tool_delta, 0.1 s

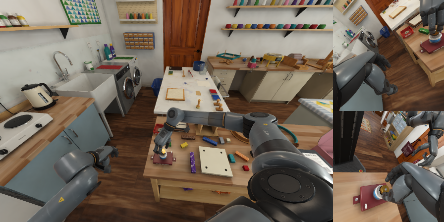R -17 578 360, 0 100 0, -72 -1 -70, 33, tips 15 22 123, 26 70 124, 6 74 125, -14 43 58. L -266 533 264, 1 100 0, 2 0 -100, 58, tips 17 -10 124, 27 -84 125, 6 -84 124, -13 -40 66. Base. Camera 690, 0 63 78, 100 0 0

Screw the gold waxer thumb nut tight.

R509504461500500500517t501491500i501510501m500506500r500499505 L500500500500500500501t500500500i500500500m500500500r500500500 B500500500
